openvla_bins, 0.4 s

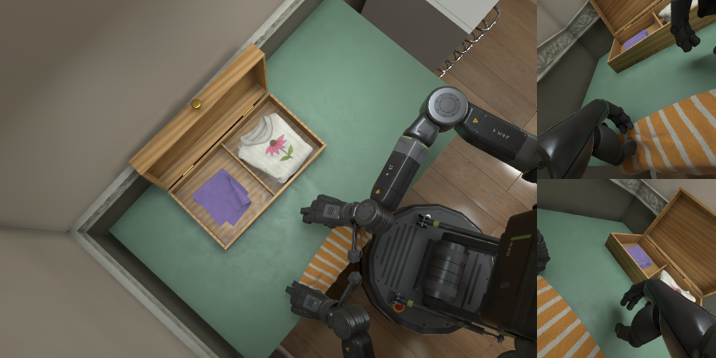R 138 116 1280, -4 21 98, -96 -28 2, 30, tips 15 24 124, 24 70 125, 6 70 125, -10 41 66, -21 39 60. L 100 316 1287, -1 15 99, 93 36 -4, 19, tips 16 -30 124, 24 -63 125, 6 -64 125, -10 -41 65, -22 -40 58. Base. Camera 2115, 0 -15 -99

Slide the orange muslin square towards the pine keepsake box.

135 129 129 128 129 133 81 128 128 128 128 128 128 128 128 128 128 128 128 128 128 128 128 128 128 128 128 128 54 128 128 128 128 128 128 128 128 128 128 128 128 128 128 128 128 128 128
